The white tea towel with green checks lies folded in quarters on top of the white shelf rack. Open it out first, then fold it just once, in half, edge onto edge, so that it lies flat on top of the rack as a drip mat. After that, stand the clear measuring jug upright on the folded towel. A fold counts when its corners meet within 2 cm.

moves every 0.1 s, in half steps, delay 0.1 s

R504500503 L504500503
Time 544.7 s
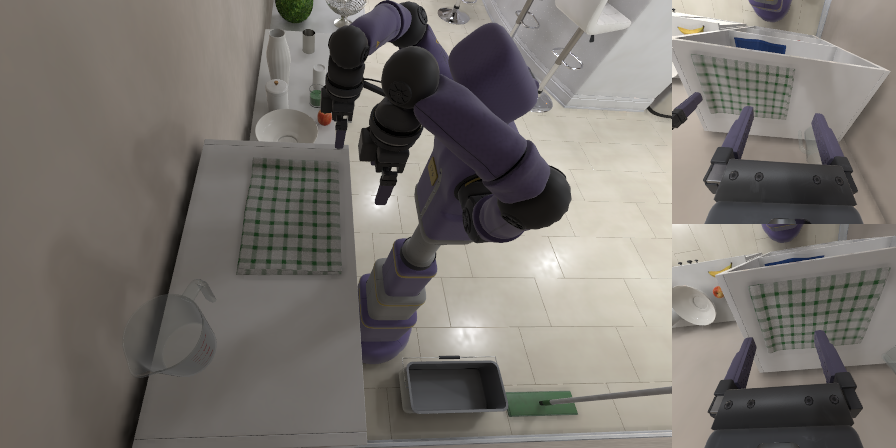C559 R512630384500600501502501400068e546595427 L525607334500600501501501400068e571585313

R501506496500512502500 L501506496500486502500
R494516487497530506500 L495518485501466504500e492514478
R488522477495546507500 L490526476503452507500e489526461
R485526471495554507500 L489532470504444509500e490530457
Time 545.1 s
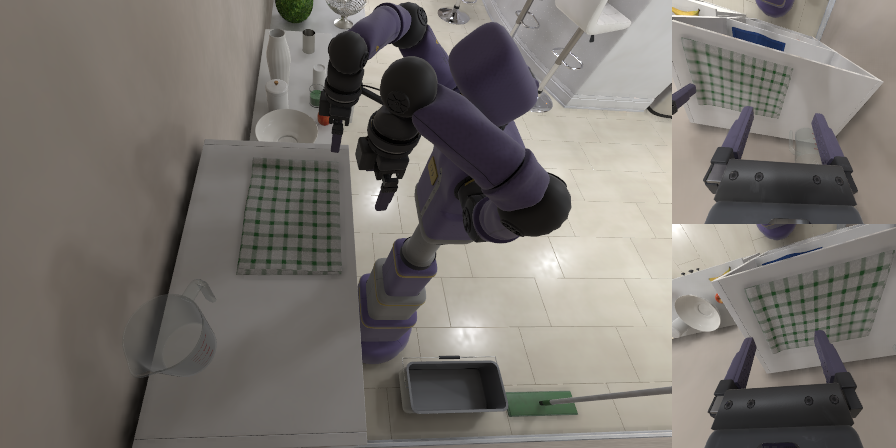C559 R511632382498600500491500400068e546595426 L524609332498600501513501401068e571586311

R486530467493558507500 L488534467504438509500e490534457
R486532467490562508500 L486536465506432509500e490538457
R484532467488566508500 L484538465508428510500e488544457
R482532466486570508500 L484540465510424510500e489546459
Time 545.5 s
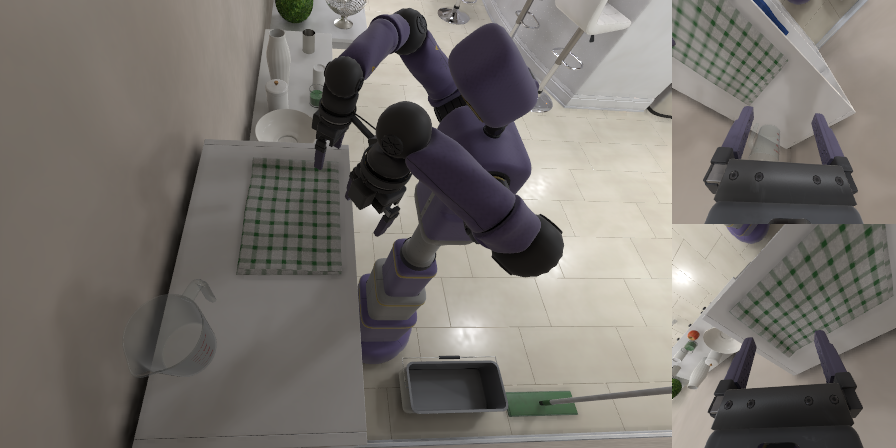C559 R507639375492600497449493414068e545595422 L520617325491600502556507418068e570594301

R480534466484572507500 L485540463513422508500e495546462
R480536464482574507500 L483540460515420509500e498544465
R481536462480576507500 L483540460517420509500e502542470
R481534462479576506500 L483540460519420510500e505538474
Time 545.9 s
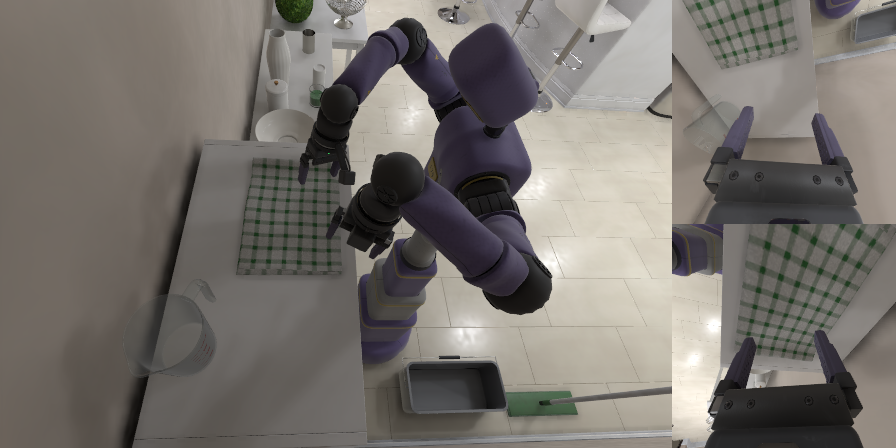C559 R501648365483598492410481461068e545596415 L515627314482598504594519472068e570604291

R479534461479574504500 L483540460519420508500e504542476
R478532463477574504500e482530466 L483540460521420508500e506540479
R480532464475572504500e476536475 L483540462523422508500
R482532466473570503500e476540477 L482538464525424507500
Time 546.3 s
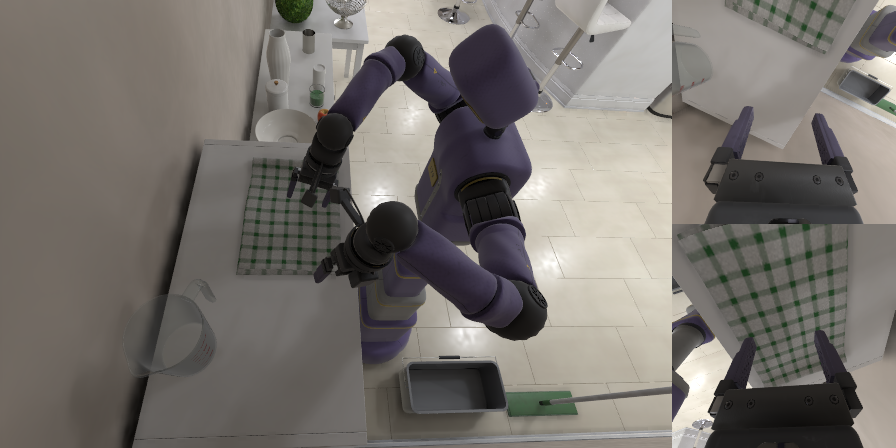C559 R496655356474596489405477519068e543599407 L510637304473596506591524534068e572613286

R482530466473566503500e480542474 L486534465525428507500
R483528468473564501500e482542474 L488532463525430507500
R485526469473560501500e482542474 L488530465525436507500
R487524471473556501500e486542475 L487528469524440504500e501526492
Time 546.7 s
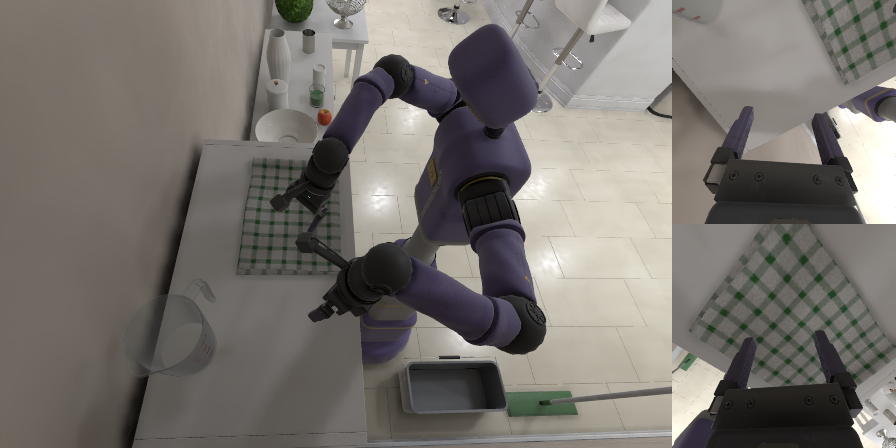C559 R491662347466593485427485567068e539607402 L506645296465593508558515580068e575620282

R488522475476550500500e491540474 L491526474522446504500
R489518480478544498500e492538476 L492524476522452504500
R494512487484530499500e495530483 L495514485516468503500
R500504498492514501500e498518489 L501504496506486501500
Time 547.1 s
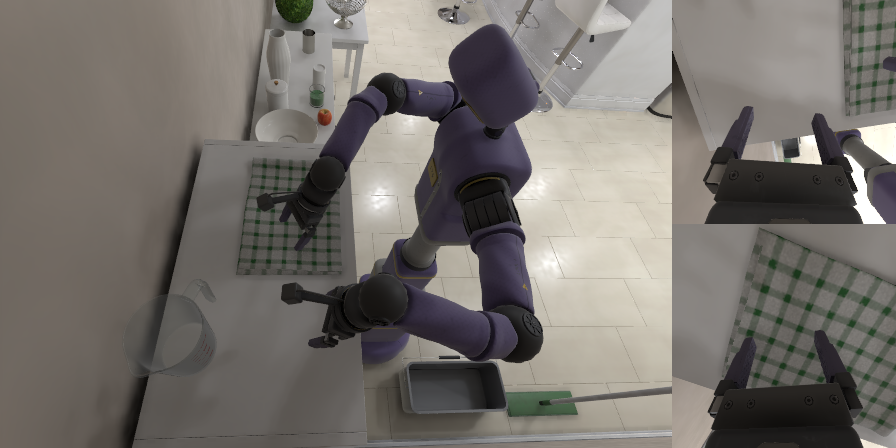C559 R488667341461590482455499589068e537614398 L503651289459591509523501597068e576625280

hold
hold
hold
hold
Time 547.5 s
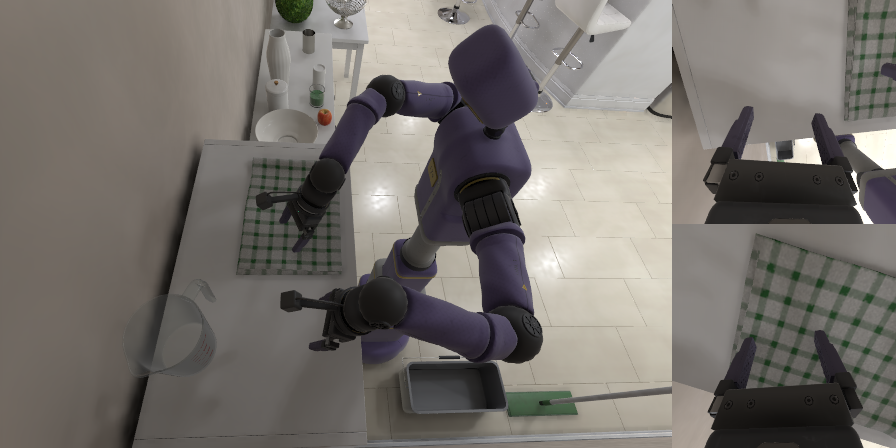C559 R487667341460590481459501591068e537615398 L503651289459591508519500598068e576626280

R506500503
R509500506 L505498505
R511498508 L507498507
hold
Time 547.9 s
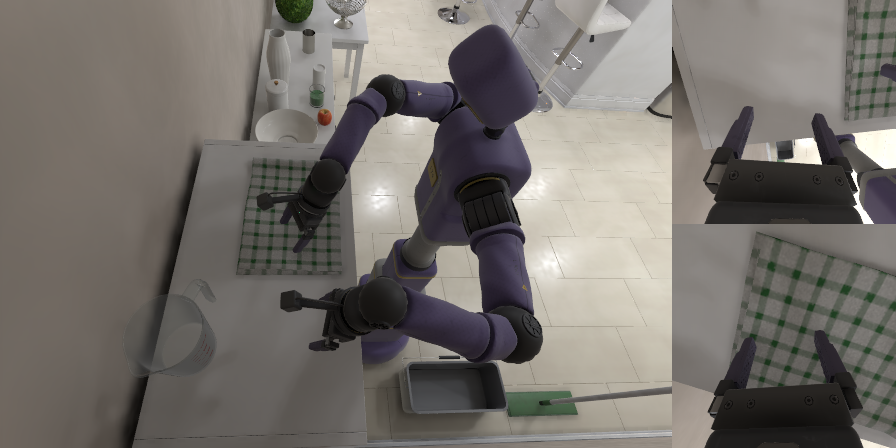C559 R488667341460590481458500591068e537615398 L503651289459591508520500598068e576626280

hold
hold
R505504505 L504498503
R505520505
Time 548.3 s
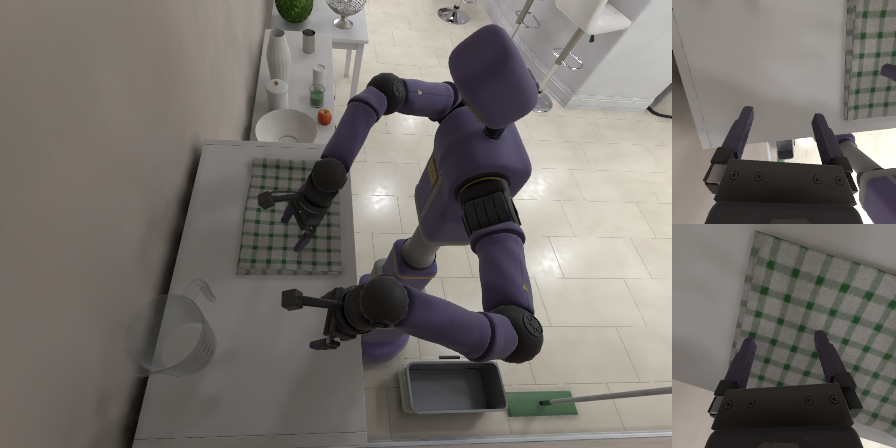C559 R488667341460590481458500591068e537614398 L503651289459591508520500598068e577626280

R503536505
R504536503e491532494
R506528503e491530496
R505520505e495522495
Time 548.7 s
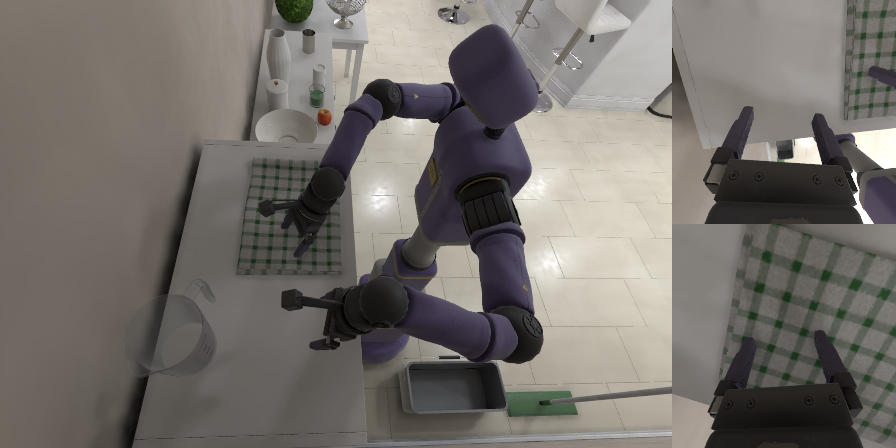C559 R488674341460590481458500591068e535618398 L503651289459591508520500598068e577626280

R505514505e497518493
R505508505
hold
hold
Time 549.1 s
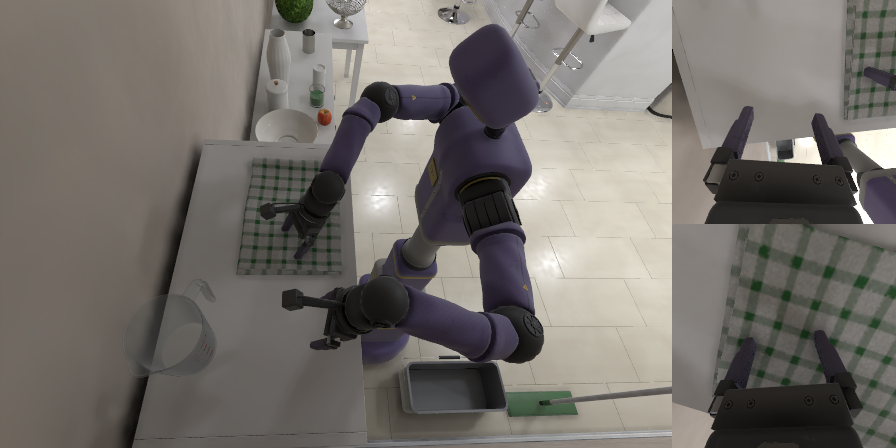C559 R488676341460590481458500591068e535620398 L504651289459591508520500598068e577626280

R505506487496500509500
R506504467492500519500e504518476
R506504456490500521500e505524474
R504506454488500520500e505524472
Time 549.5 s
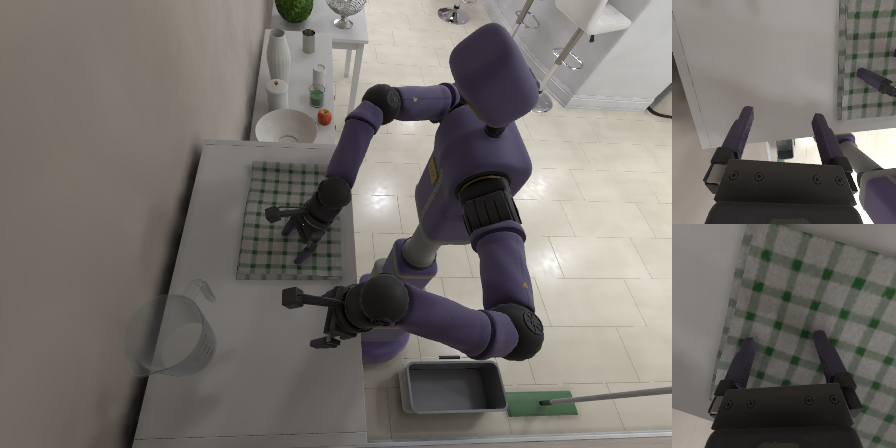C559 R488676337452585478459499591068e535620397 L504651290459591508520500598068e576626280

R505506452490500523500e507528473
R504506456490500521500e509526473
R503506474494500511500e505522483
R503506492497500504500
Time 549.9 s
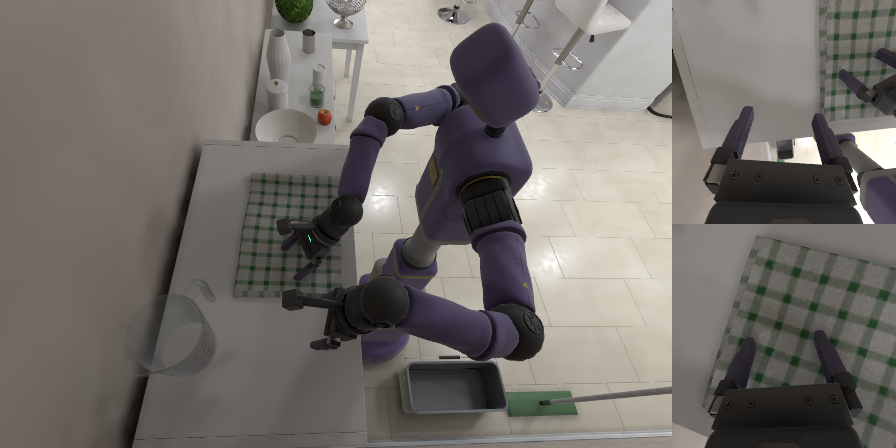C559 R488676328439575473459500591068e537624391 L504651289459591508520500598068e576626280

hold
hold
R504504501
R504502501
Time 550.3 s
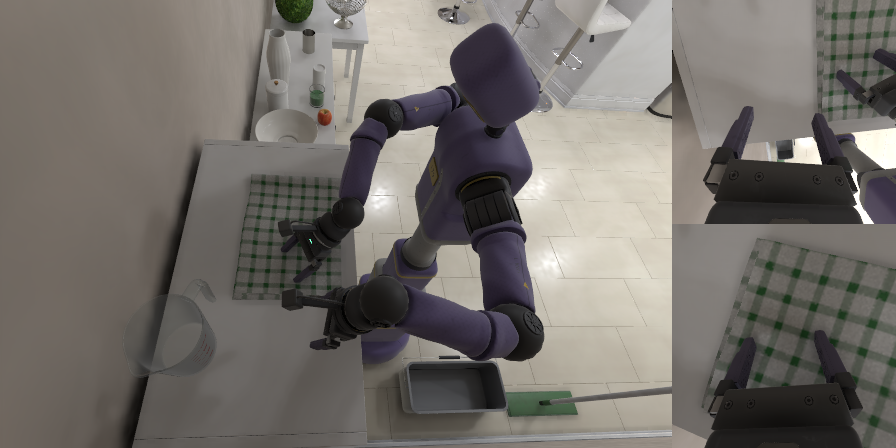C559 R488676327439574473459500591068e537625391 L503651289459591508520500598068e576626280

hold
hold
hold
R503502505500498500490e495516503
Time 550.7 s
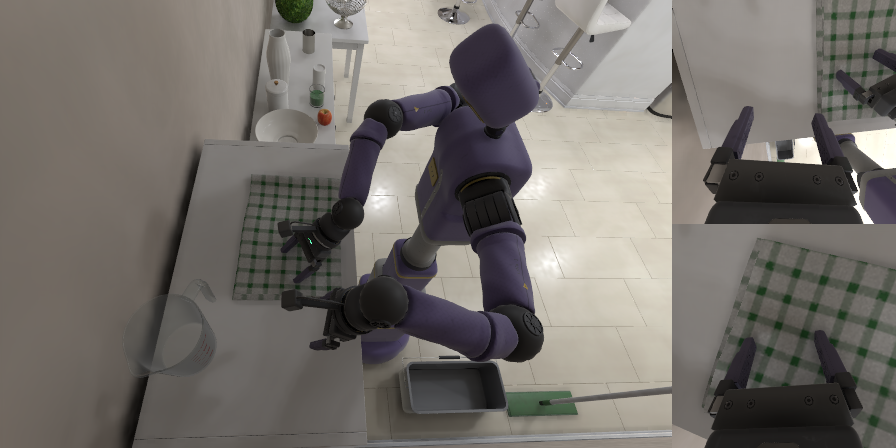C559 R488676327439574473459500591068e537624391 L503651289459591508520500598068e576626280

R503502507500498500490e493518505
R503502507500500500490
R503502507500500500490
R502502509500500498490
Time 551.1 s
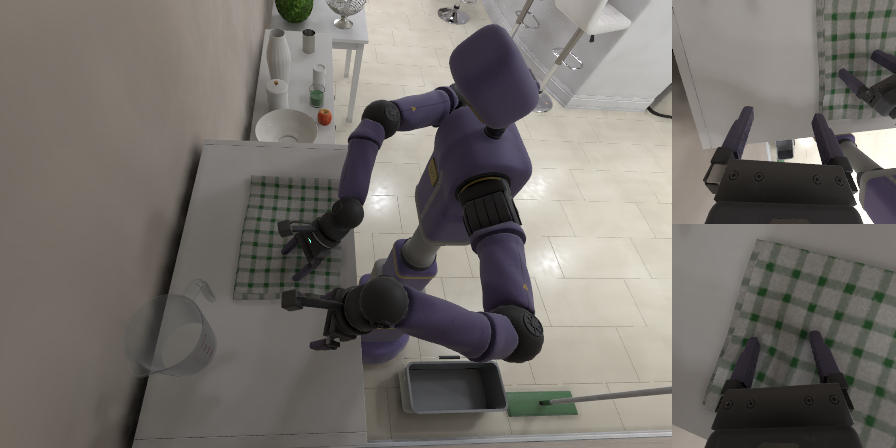C559 R488676327439574472459500591051e536626392 L503651289459591508520500598068e576626280

R502502509500500498490
R502502509500500500490
R502502509500500500490
R503502507500500500490
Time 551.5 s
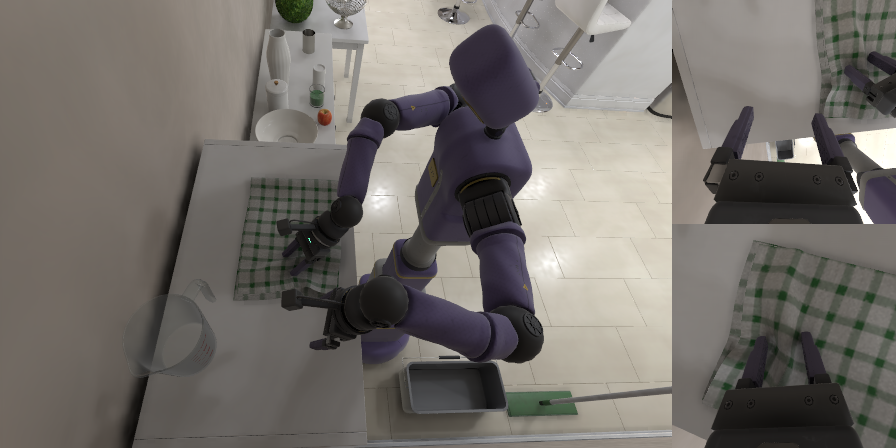C559 R488676328439574472458500591032e536626393 L503651289459591508520500598068e576626280

R503502507500500500490
R505502507500500500490
R505502505500500500490
R503502505500500498490
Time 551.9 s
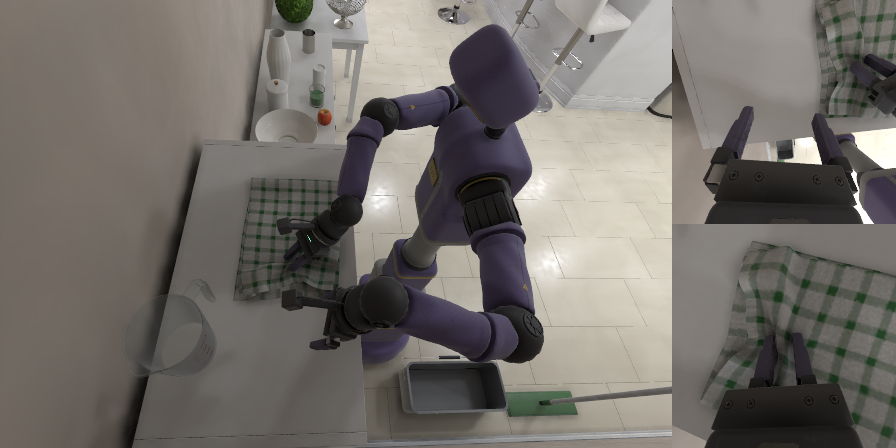C559 R488676328439574472458500591020e535625393 L503651289459591508520500598068e576626280

R503502505500500498494
R503502505500500500495
hold
hold
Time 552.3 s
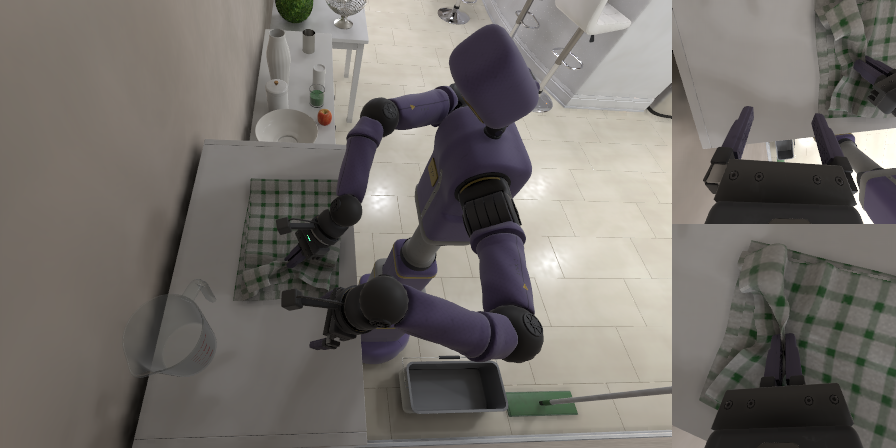C559 R487676328439574472458500591003e535625393 L503651289459591508520500598068e576626280

hold
hold
R505460517500502498500
R504420531501504496500
R503406539501504496500
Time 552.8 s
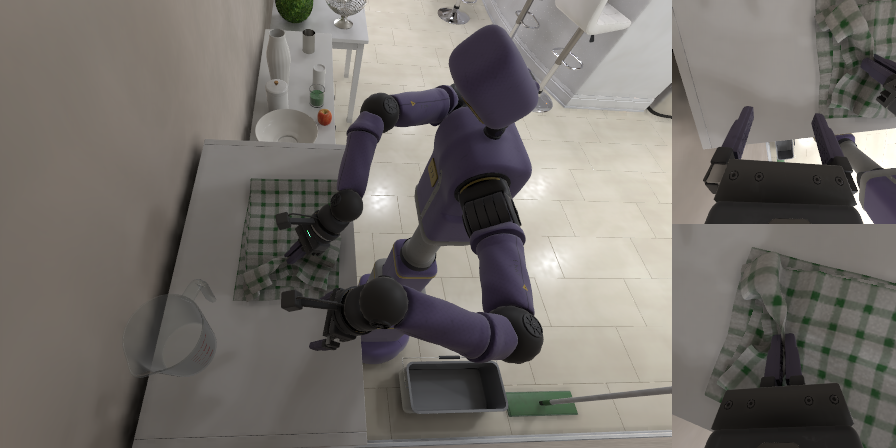C559 R487670330439575473459500591003e535623395 L503651289459591509520500598068e576626280

R503410537503504496500
R505442525
hold
hold
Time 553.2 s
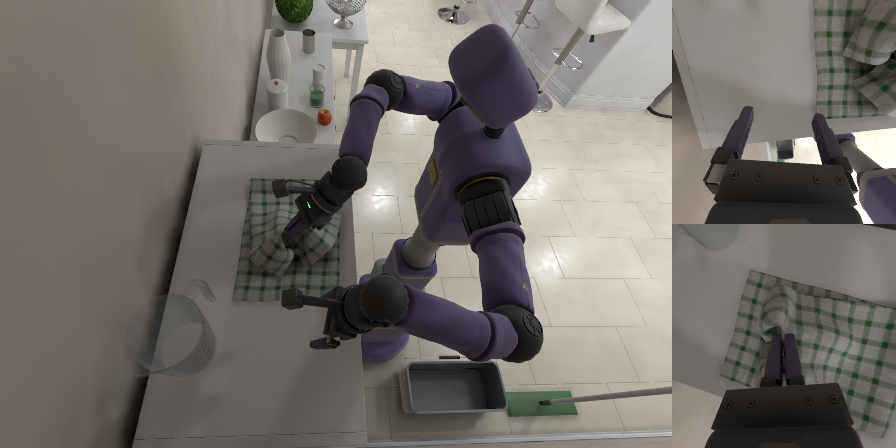C559 R487655336440576475461500592003e536614401 L504651289459591508520500598068e577626280

hold
hold
hold
R505498507
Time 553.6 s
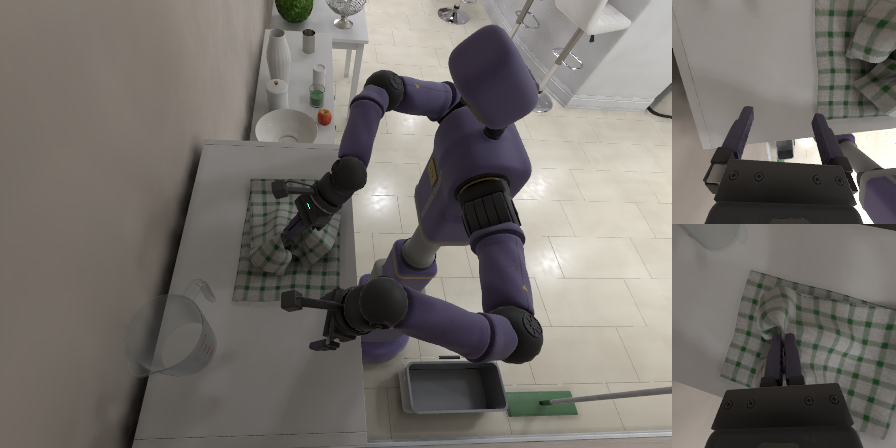C559 R487656335440576475462500592003e536614400 L503651289459591508520500598068e577626280

R502498509
R503498507
hold
hold
hold
